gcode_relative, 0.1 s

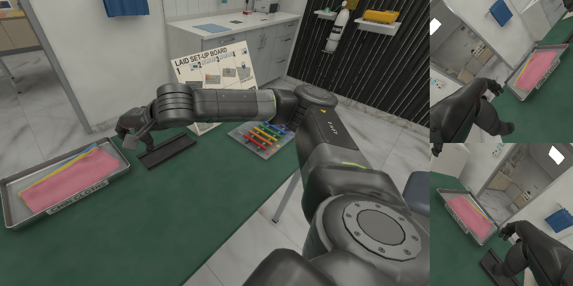R 504 -184 159, 25 0 -97, 92 31 24, 60, tips 15 9 124, 24 84 125, 6 84 125, -10 40 67, -22 39 59. L 506 186 160, 25 0 -97, -92 31 -24, 70, tips 15 -4 124, 24 -89 125, 7 -89 126, -10 -40 66, -21 -39 59. Base. Head -43 40. Camera 79 -58 528, 53 -52 -67, -68 -73 3

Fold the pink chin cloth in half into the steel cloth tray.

M2
